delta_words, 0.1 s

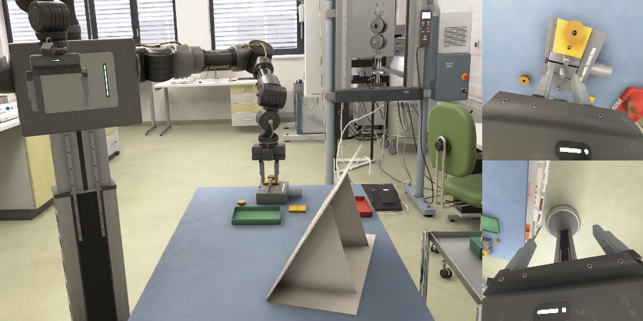R -454 149 1216, 0 100 0, -91 0 -42, 110. L 78 488 1620, 0 100 0, 99 0 -15, 35. Base. Camera 562, -1 25 97, 100 4 0

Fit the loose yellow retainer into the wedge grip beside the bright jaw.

R left 1 L right 21 up 13 near 31 tipaway 0 open 5 B500500500
